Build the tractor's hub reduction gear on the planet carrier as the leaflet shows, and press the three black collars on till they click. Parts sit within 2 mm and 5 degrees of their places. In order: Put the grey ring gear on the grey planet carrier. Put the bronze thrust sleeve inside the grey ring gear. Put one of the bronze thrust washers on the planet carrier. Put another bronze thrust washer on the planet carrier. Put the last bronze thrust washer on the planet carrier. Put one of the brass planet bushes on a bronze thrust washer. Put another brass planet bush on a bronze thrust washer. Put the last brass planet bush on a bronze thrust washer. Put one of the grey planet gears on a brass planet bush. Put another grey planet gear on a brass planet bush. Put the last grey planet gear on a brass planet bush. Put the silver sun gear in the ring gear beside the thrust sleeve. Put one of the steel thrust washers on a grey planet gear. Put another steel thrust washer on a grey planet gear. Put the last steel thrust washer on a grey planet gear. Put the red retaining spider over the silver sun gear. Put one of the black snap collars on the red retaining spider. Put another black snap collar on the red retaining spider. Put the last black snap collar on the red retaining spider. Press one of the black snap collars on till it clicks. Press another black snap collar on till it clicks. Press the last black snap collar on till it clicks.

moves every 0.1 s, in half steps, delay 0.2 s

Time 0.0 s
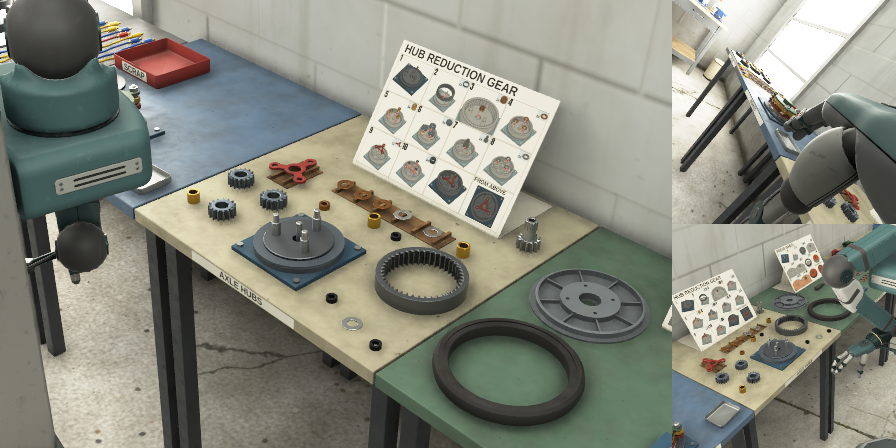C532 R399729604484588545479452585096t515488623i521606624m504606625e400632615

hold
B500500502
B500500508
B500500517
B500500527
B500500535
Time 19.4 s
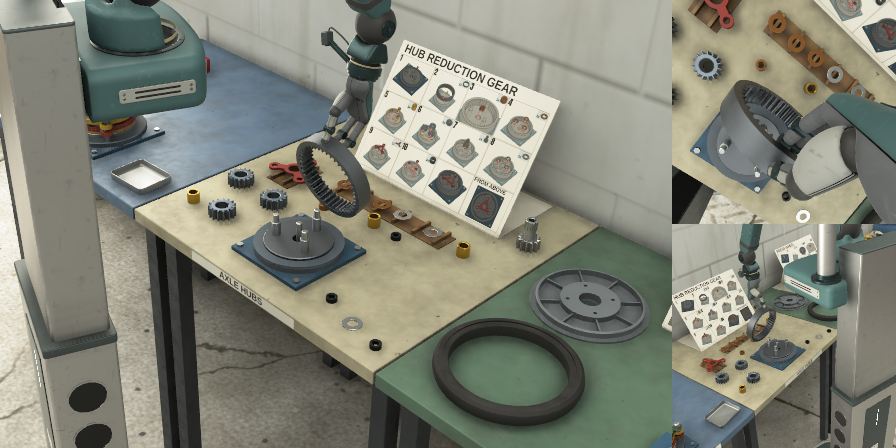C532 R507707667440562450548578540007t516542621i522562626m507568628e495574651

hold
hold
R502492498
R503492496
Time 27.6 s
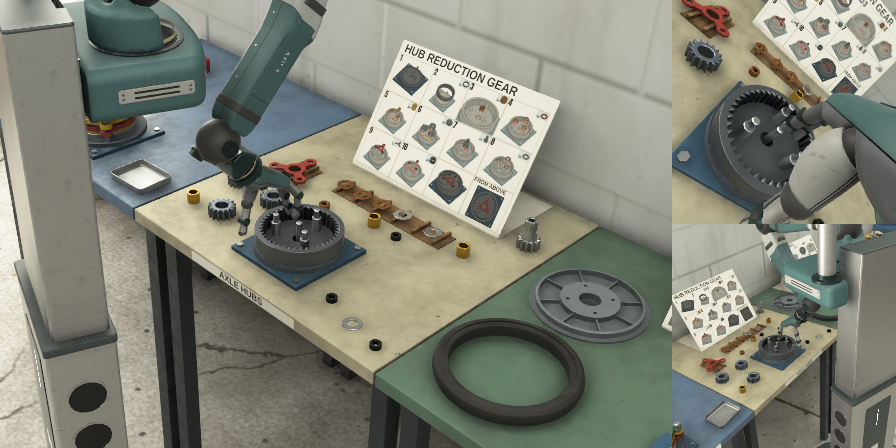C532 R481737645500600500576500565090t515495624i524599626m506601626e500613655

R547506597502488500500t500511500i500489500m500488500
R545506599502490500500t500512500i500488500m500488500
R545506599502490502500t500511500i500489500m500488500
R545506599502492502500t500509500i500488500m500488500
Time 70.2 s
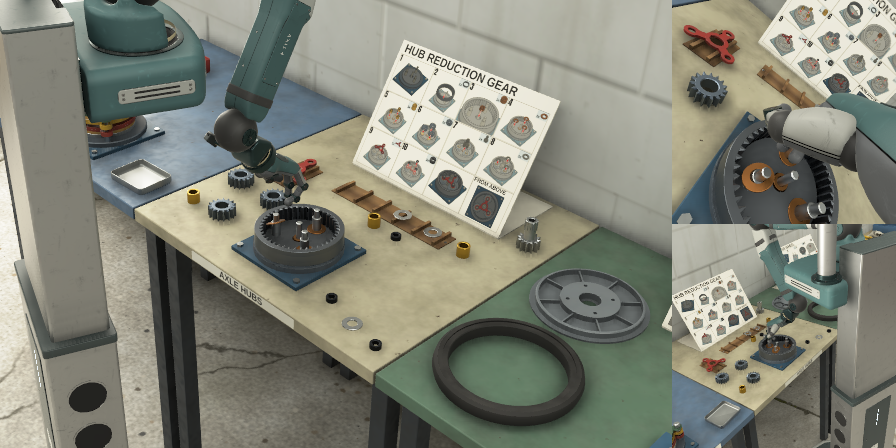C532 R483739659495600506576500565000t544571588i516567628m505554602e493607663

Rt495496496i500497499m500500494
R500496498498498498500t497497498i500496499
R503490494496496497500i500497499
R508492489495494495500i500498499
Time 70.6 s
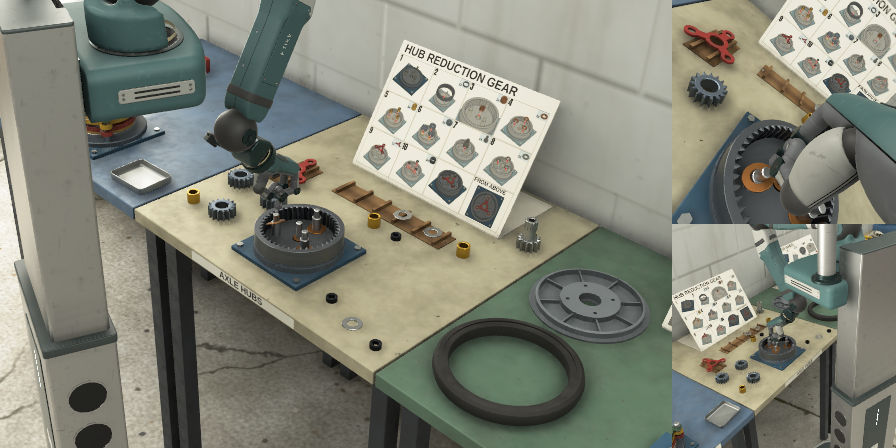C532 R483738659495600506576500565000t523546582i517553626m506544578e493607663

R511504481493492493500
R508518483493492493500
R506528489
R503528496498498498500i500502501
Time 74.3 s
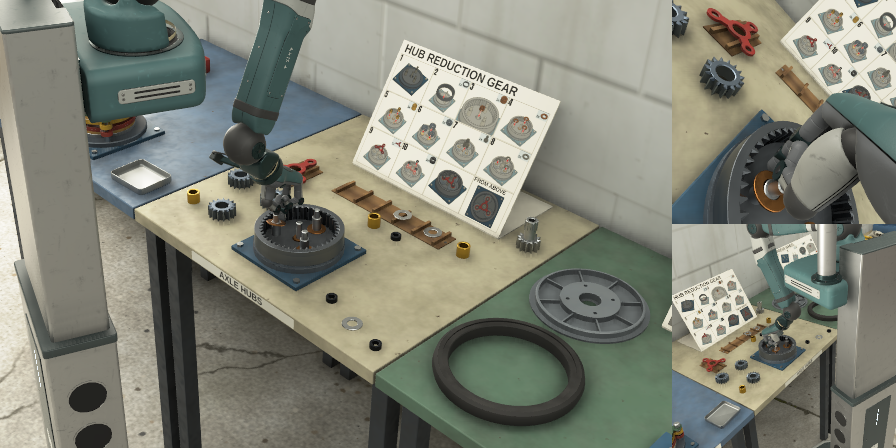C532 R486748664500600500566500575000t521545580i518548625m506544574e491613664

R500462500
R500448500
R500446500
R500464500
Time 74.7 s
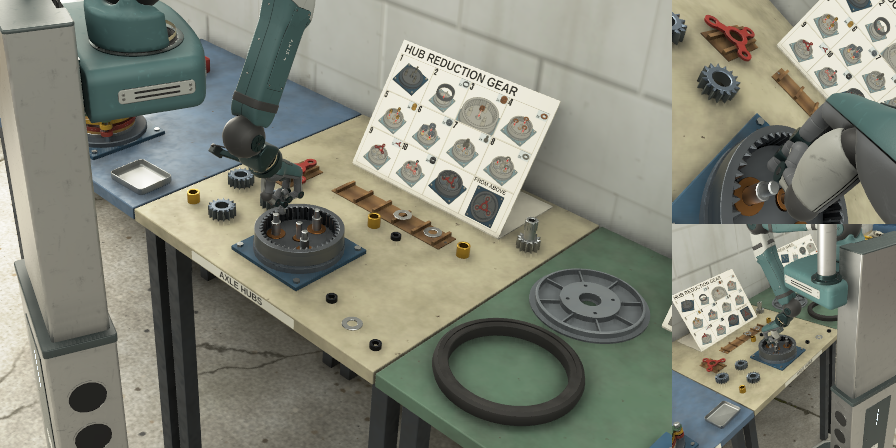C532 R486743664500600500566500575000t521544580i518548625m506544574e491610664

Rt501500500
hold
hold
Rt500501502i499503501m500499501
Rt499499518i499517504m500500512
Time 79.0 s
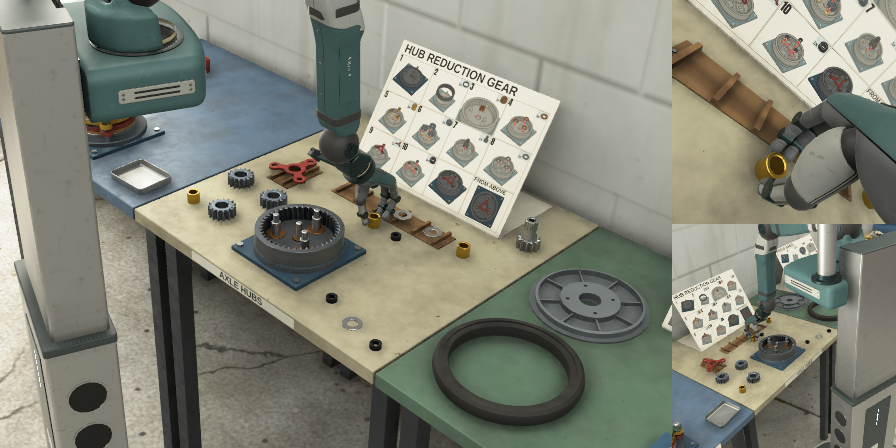C532 R532758682500600500579500562026t515526624i524567625m506567625e501618653

Rt500499500i500499500m500495500
Rt500504499i500498499m500499499
Rt501511497i499496498m500497498
Rt501515496i499494498m500496498
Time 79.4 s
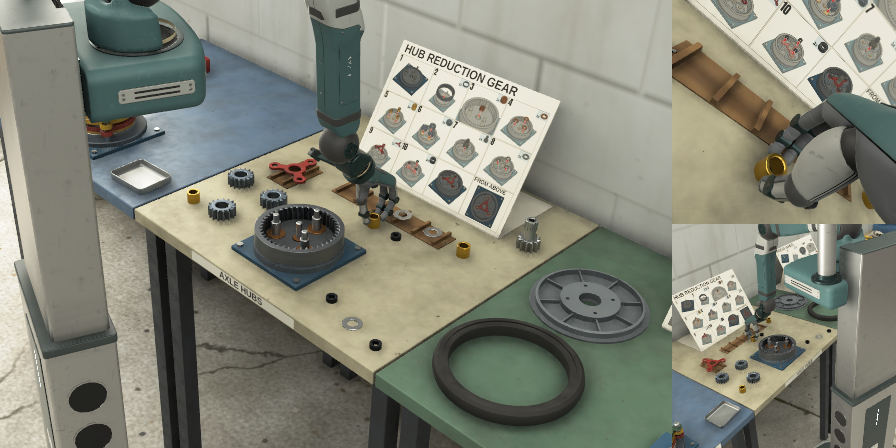C532 R532757682500600500579500562021t515527625i524564626m506563626e501618653

hold
R500496500t501513497i499493499m499494498
R498482500i499493498
R494464497500500500500t501513496
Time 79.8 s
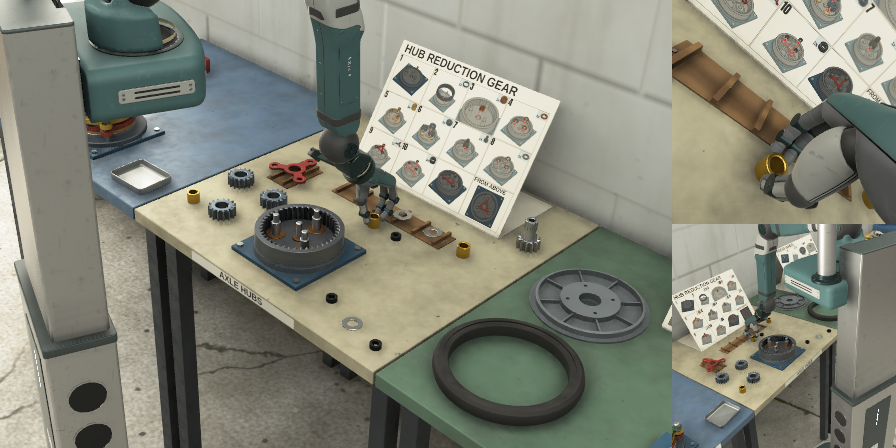C532 R532758682500600500579500562019t515529624i524564625m507563625e501618653

R478444487t501514496
R457432474500498500500i499492498m500494497
R435434461m500493497
R420444450500496500500
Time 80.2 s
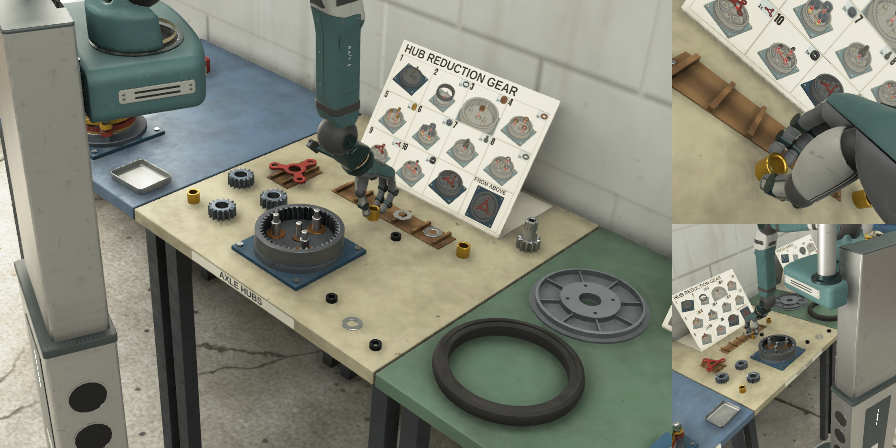C532 R530751681500600500579500562019t515529624i524564625m506563625e501611654

R413454445
R411462445500496502500
R422476455500496502500
R440492465
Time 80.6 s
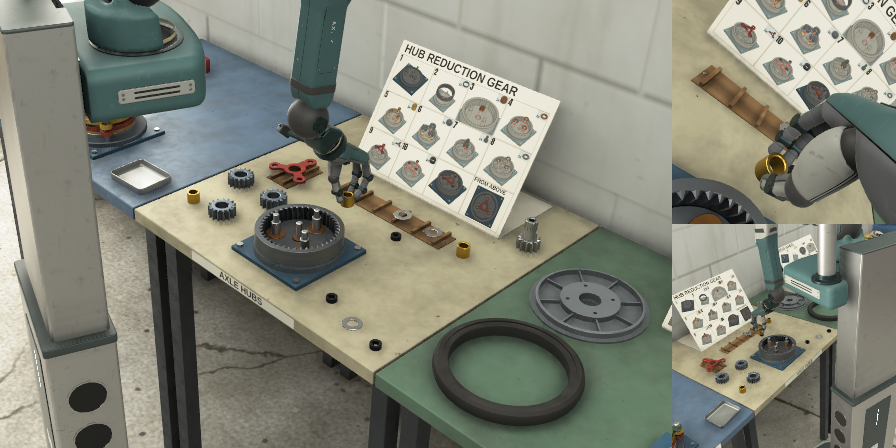C532 R515739672501600500577499564018t515529624i524563626m506563625e500598655

R468500481
R489502492
R498500500498498500500
hold
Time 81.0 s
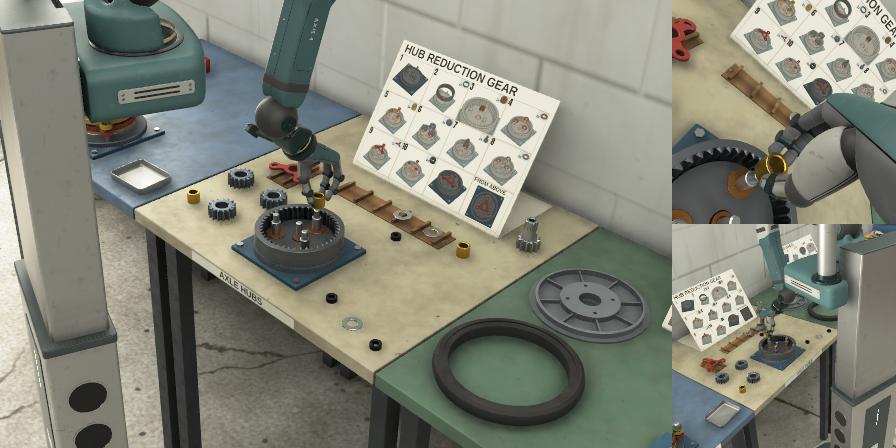C532 R503736665500600500576500565018t515529624i524563626m506563625e499597656

R500500500500500500500
hold
R498502500
R498508500
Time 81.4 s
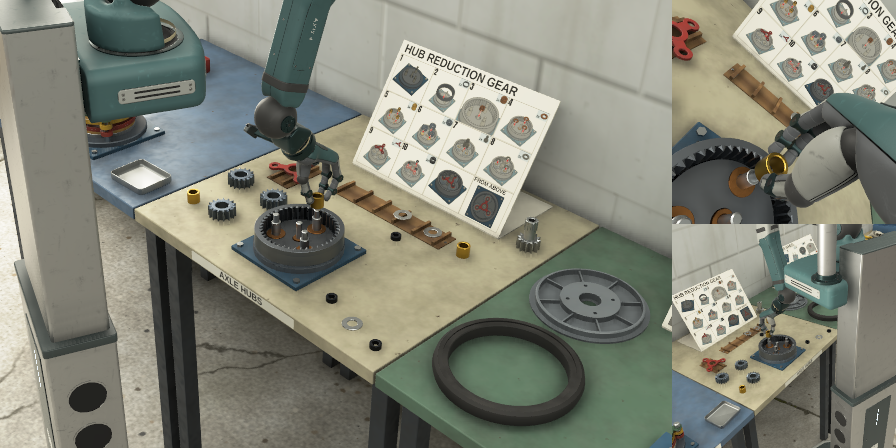C532 R503736665500600500576500565018t515529624i524563626m506563625e499597656

R498522500
R498534500
R500532500
R500524500
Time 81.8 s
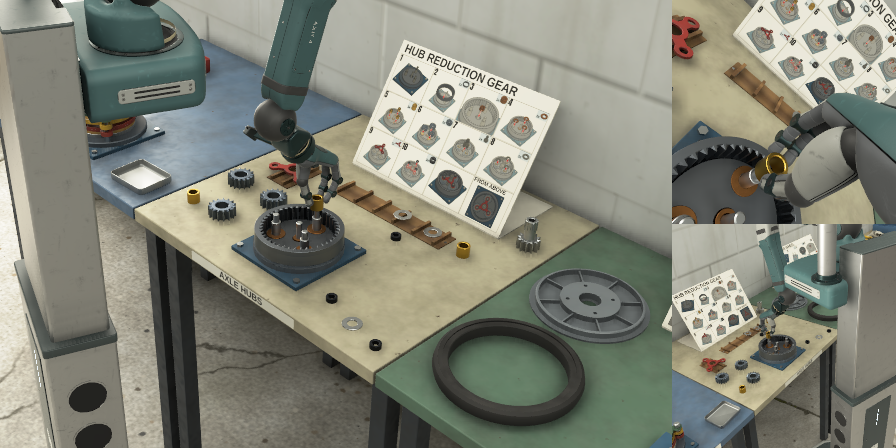C532 R502738664500600500576500565018t515529624i524563626m506563625e499599656

R500522500
R500526498
R500520498
hold
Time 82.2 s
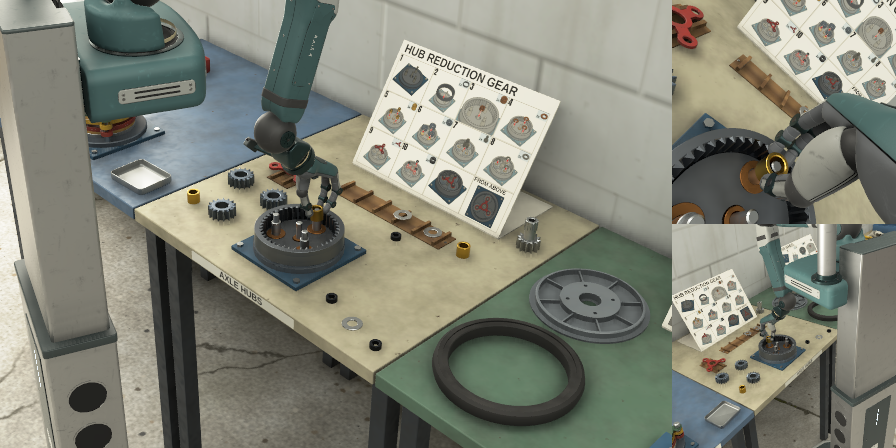C532 R502744665500600500576500565018t515530624i524563626m506563625e499605657

hold
hold
Rt501507498i499496499m500497499
Rt500499500i500499500m500499500
Rt500498500i500502500m500502500
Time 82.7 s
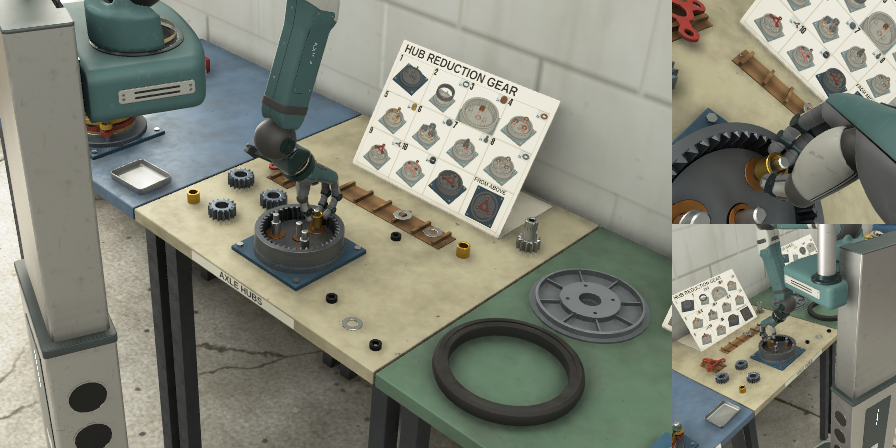C532 R502746664500600500576500565019t515529624i524563626m506563625e499608656

Rt500496500i500504500m500504500
Rt500494500i500507500m500507500
Rt500495500i499507500m500506500
Rt500497500i499504500
hold
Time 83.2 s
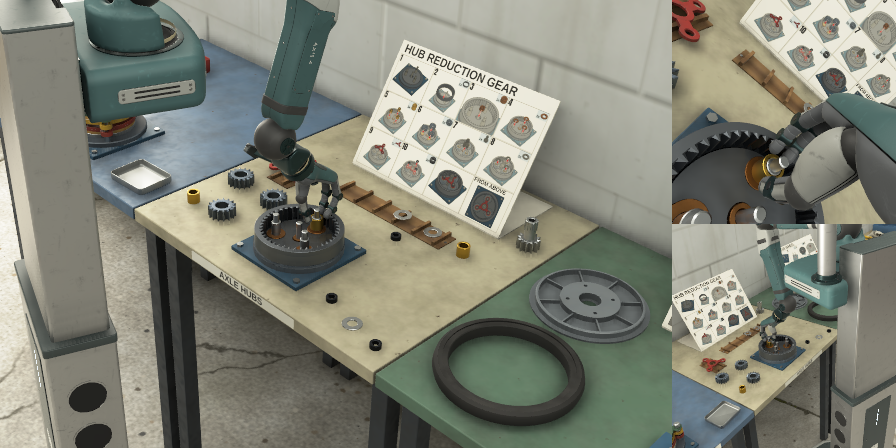C532 R502746664500600500576500565027t515525624i524568626m506567625e499608656

hold
Ri500503500
Rm501500500
Ri501503500
Ri501503500
R500488502
R495466503500498500500
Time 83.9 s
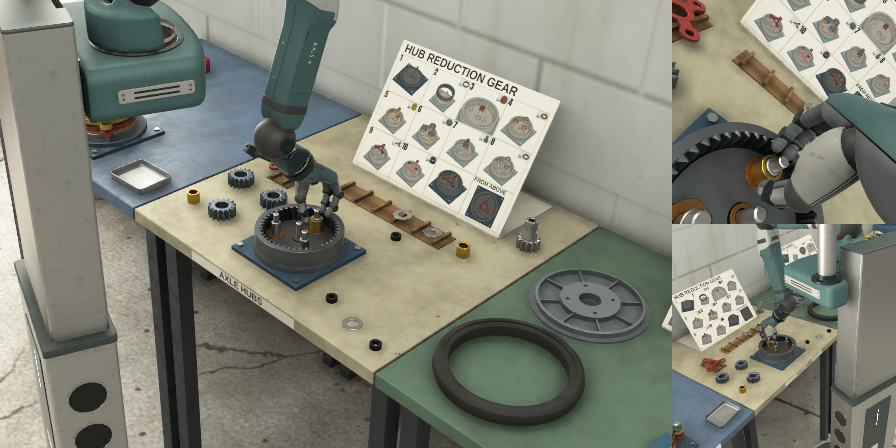C532 R502746664500600500576500565033t515522624i523570625m507571625e499608656

R476460513500492500500i500501500
R446474527498480500500i500499500
R419494541498470500500i500498500
R404508551500466500500
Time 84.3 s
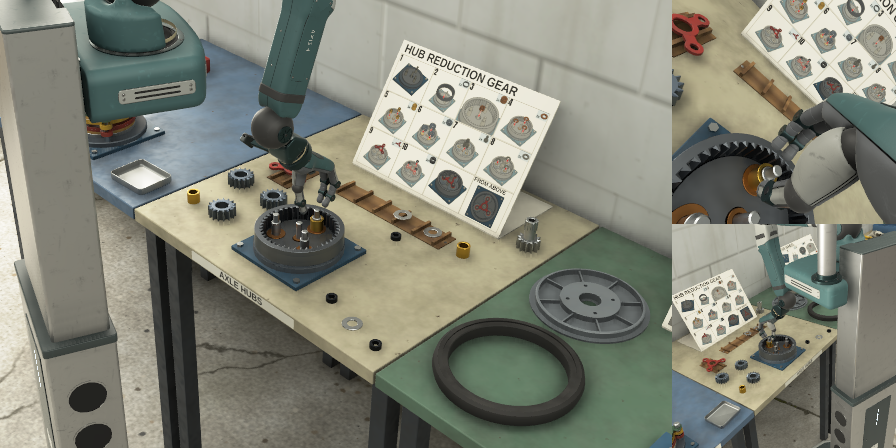C532 R499740666500600500573500568034t515522624i524573625m507571625e498603658

R397516556500462500500
R395516556500462500500
R395516556500460500500
R393516556500462500500
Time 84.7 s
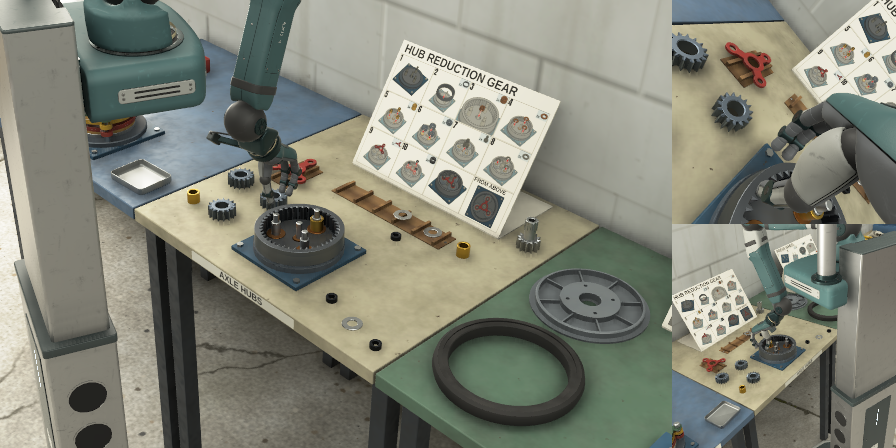C532 R480742676501600499554500584033t515522624i524571625m507571625e484604670

R394516554500462500500
R393516556500462500500
R394516554500462500500
R393516556500464500500
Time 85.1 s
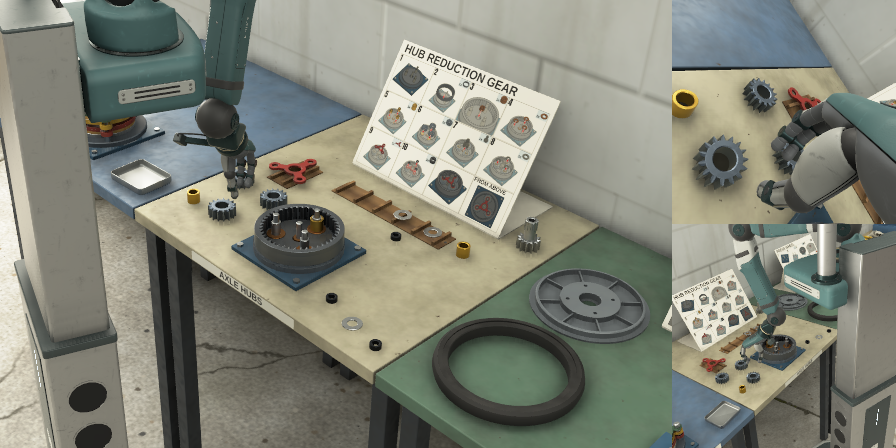C532 R460745687502600499529501596033t515522624i524571625m507571625e464607681

R405518547500470500500
R426522536502478500500
R455520520502486500500
R479510509
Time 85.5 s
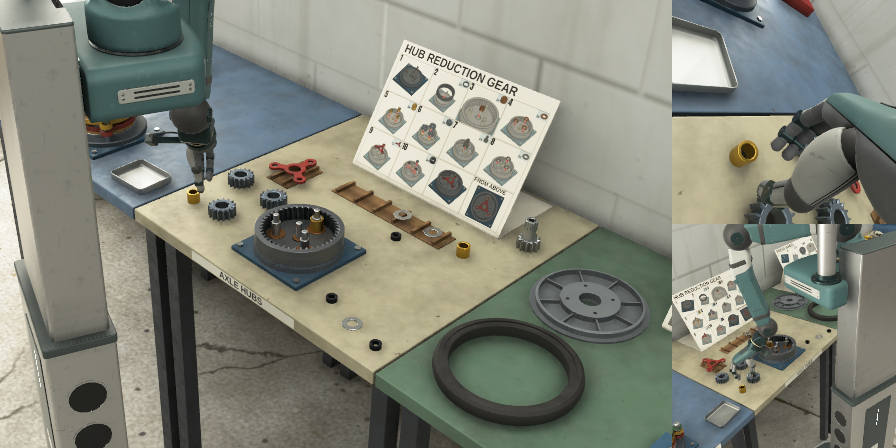C532 R441749698503600499506501600033t515522624i524571625m507571625e444609685

hold
hold
hold
R500510502
R499518504
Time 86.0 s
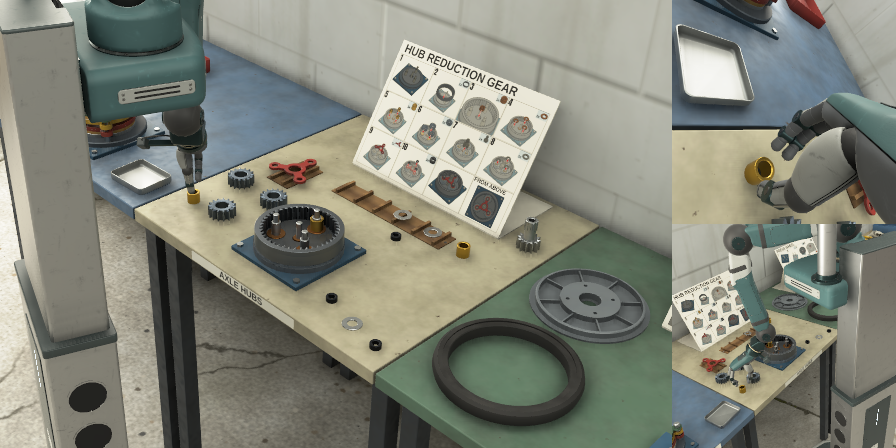C532 R436751700503600500502500600033t515522624i524571625m507571625e439611686

R499524504
R499522504
R500520502
R500514500
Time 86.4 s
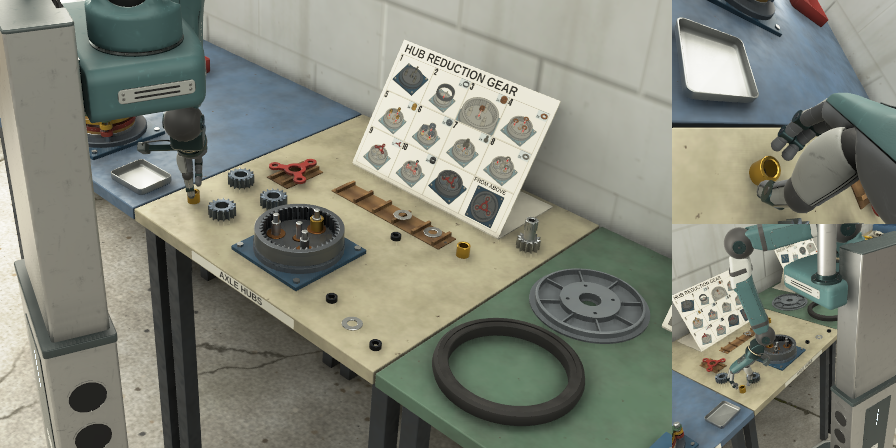C532 R436755701503600500502500600033t515522624i524571625m507571625e439614686

R500508500
hold
hold
R500500498
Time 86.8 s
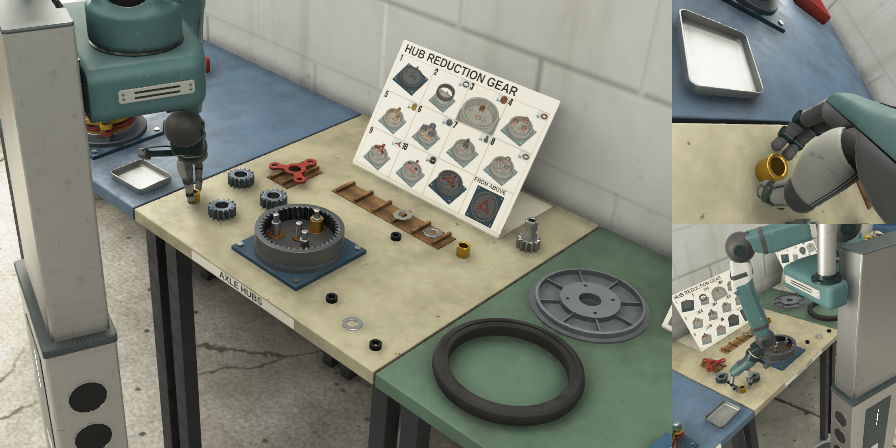C532 R436757701503600500502500600033t515522624i524571625m507571625e439617685

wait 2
Rt500504500i500496500m500495500
hold
Rt500504500i500496500
Rt500504500i500496500m500495500
Ri500496500m500495500
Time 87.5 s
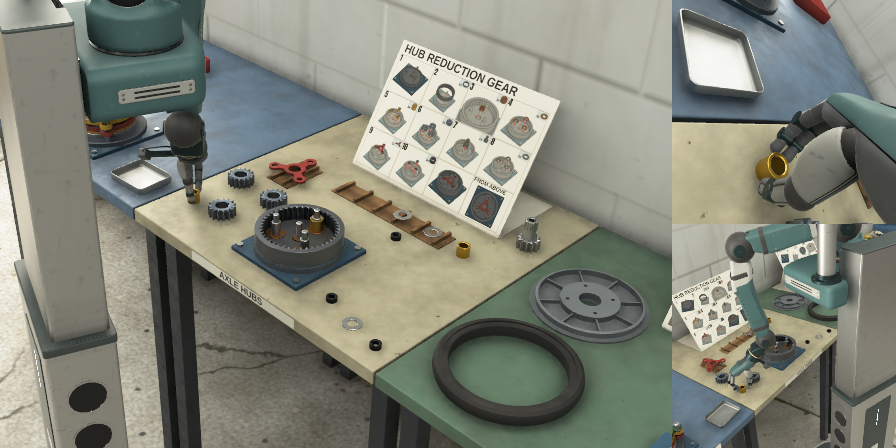C532 R436758701503600500502500600028t515525624i524568625m507567625e439618685

Rt500504500i500496500m500495500
Rt500499500i500496500m500501500
Ri500496500
Rt501506499i499499500m499496499
Rt501513497i499497499m499493498
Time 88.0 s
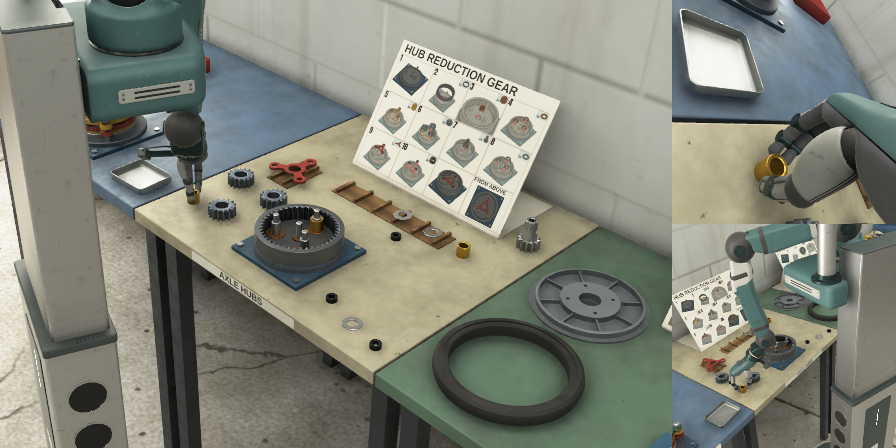C532 R436757701503600500502500600021t515527625i524563625m507564626e439617685

Rt501511498i499498499
Rt501511497i499496498
R502492500
R505476497
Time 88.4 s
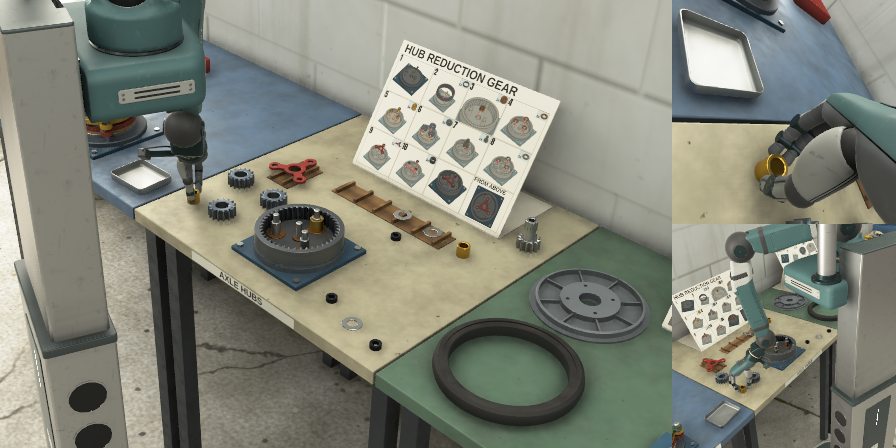C532 R436757701503600500502500600019t515528624i524563625m506563625e439617685

R518462484500506500500m500494498
R544454462500514500500
R567456443500522500500t500512497i499495499m500493497
R578462432500528500500t501513497i499494499
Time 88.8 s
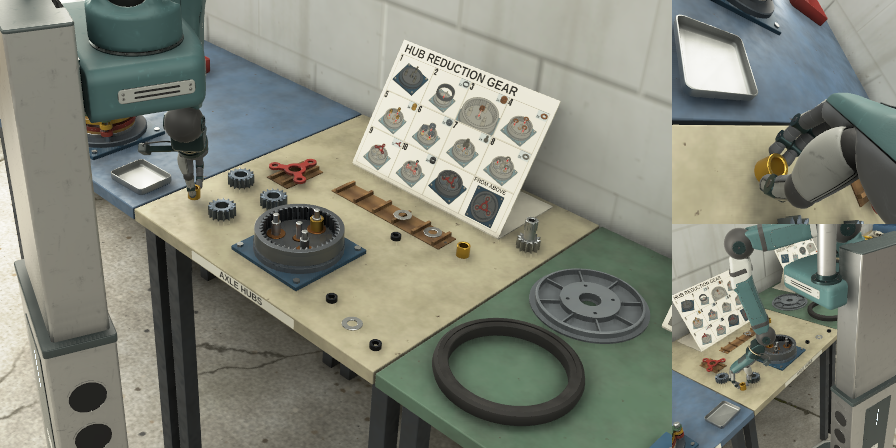C532 R438753700503600500503500600019t515529624i524563625m506563626e440614686

R583468427500530500500t501515496i499493498m500492497
R585470425498532500500
R587470425498534500500
R589468426500536500500
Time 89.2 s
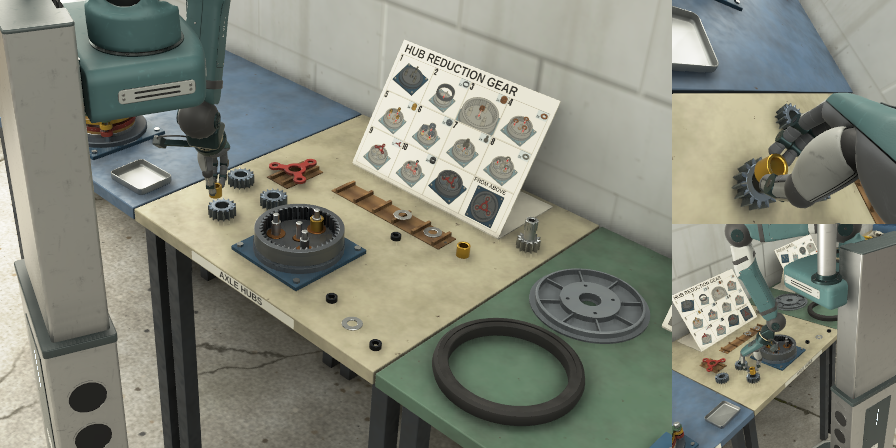C532 R452745687502600500521500598019t515529624i524563625m506563625e455608684

R589468424500538498500
R587470423500540500500
R580476430500538500500
R567488443500532500500
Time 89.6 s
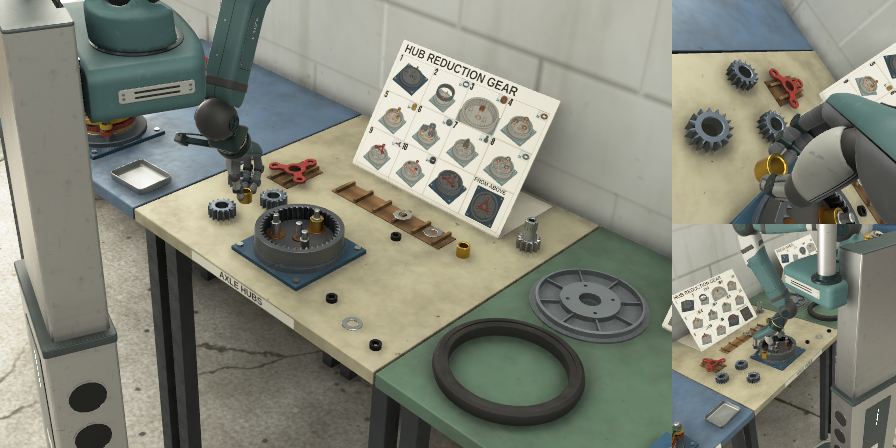C532 R469739672502600499545500589019t515529624i524562625m507563625e475605676

R546498462498520498500
R523502481
hold
Rt500510498i499496499m500494498
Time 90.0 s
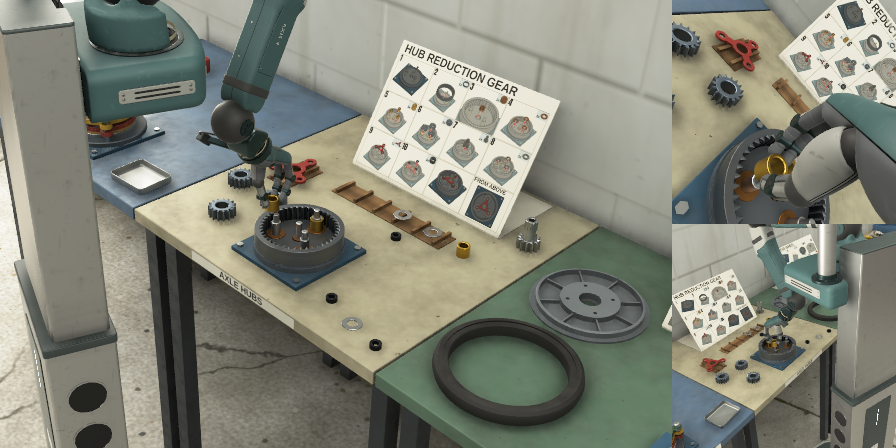C532 R482736660502600498564500577019t515529624i524562625m507563625e490603665

hold
R502502500
R502504500
R502514500
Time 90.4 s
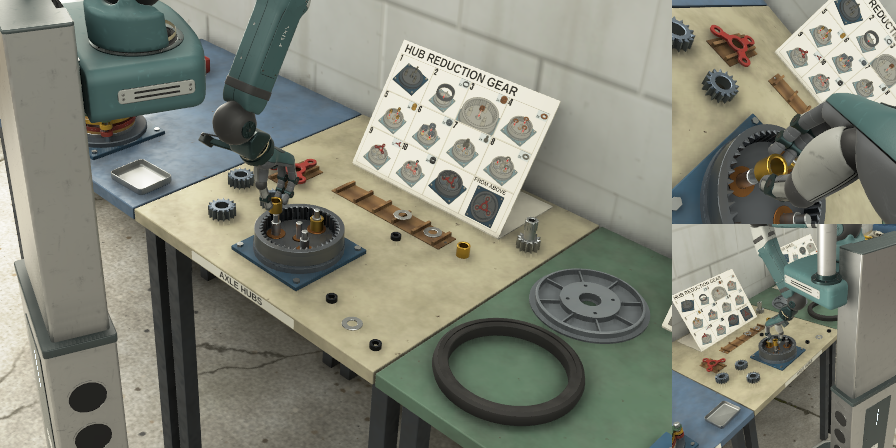C532 R483736659502600498564500577019t515528624i524563625m507563626e491603664

R500528500
R500534500
R500526500
R500522500
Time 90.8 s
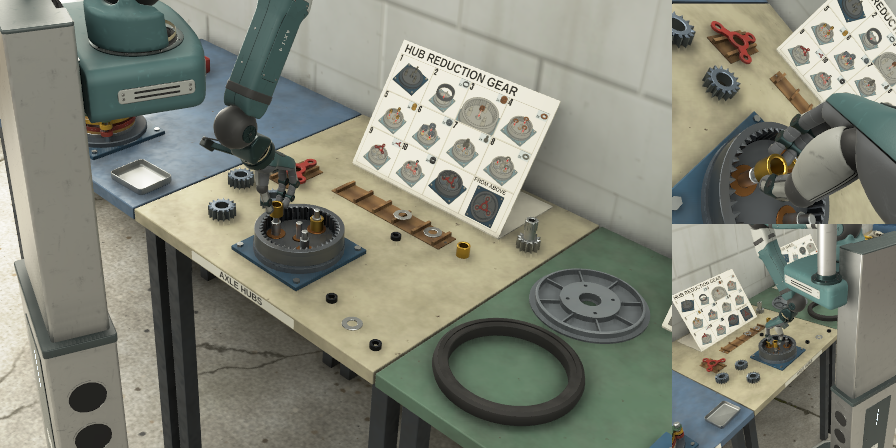C532 R483739659502600498564500577019t515528625i524563625m507563626e492606664

R500526500
R500524500
hold
R500502500
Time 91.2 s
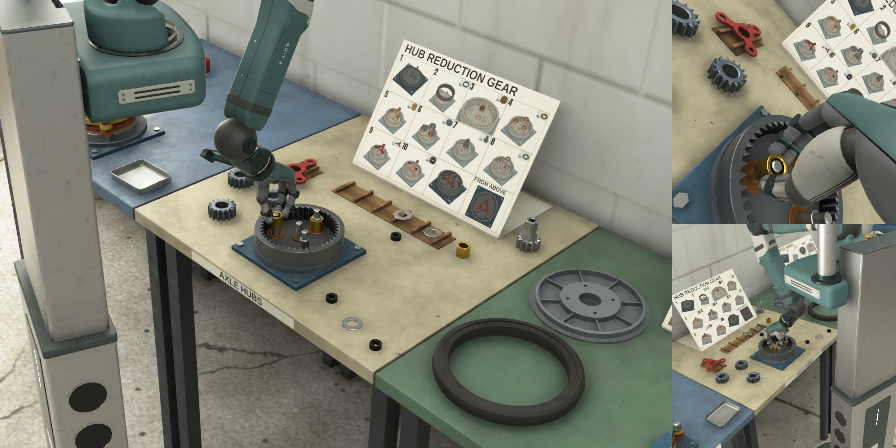C532 R483745660502600498564500577019t515528625i524563625m507563626e491612664

R500500500
hold
Rt500505499i500498500m500497499
Rt501500500i500499500m500499500
